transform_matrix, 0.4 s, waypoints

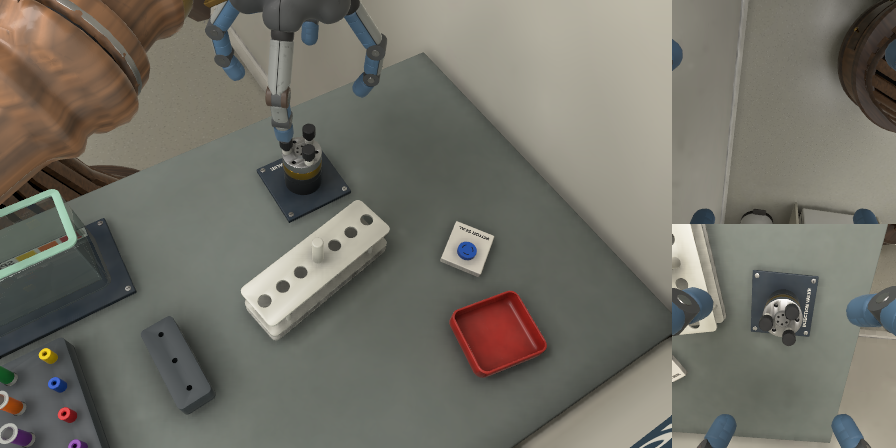R 624 -119 224, 0 0 -100, 10 100 -1, 142, tips 0 -84 179, 77 0 179, 0 77 179, -77 0 179. L 468 357 109, 0 -1 -100, 0 -100 1, 195, tips 0 110 179, 110 0 179, 0 -110 179, -110 0 179. Base. Camera 688 -596 688, -1 50 -86, 100 6 2
right matrix: -0.995 0.096 -0.001 0.624 0.096 0.995 -0.005 -0.119 0.001 -0.005 -1.000 0.224; gripper: 0.142; thumb: 0.000 -0.084 0.179; index: 0.077 0.000 0.179; middle: 0.000 0.077 0.179; ring: -0.077 0.000 0.179
left matrix: 1.000 0.000 0.000 0.468 0.000 -1.000 -0.005 0.357 0.000 0.005 -1.000 0.109; gripper: 0.195; thumb: 0.000 0.110 0.179; index: 0.110 0.000 0.179; middle: 0.000 -0.110 0.179; ring: -0.110 0.000 0.179
base: 0.000 0.000 0.000

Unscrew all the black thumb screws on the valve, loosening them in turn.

right matrix: -0.995 0.100 -0.003 0.623 0.100 0.995 -0.004 -0.120 0.003 -0.004 -1.000 0.191; gripper: 0.111; thumb: 0.000 -0.070 0.179; index: 0.058 0.000 0.179; middle: 0.000 0.058 0.179; ring: -0.058 0.000 0.179
left matrix: 1.000 0.000 0.001 0.467 0.000 -1.000 -0.004 0.357 0.001 0.004 -1.000 0.109
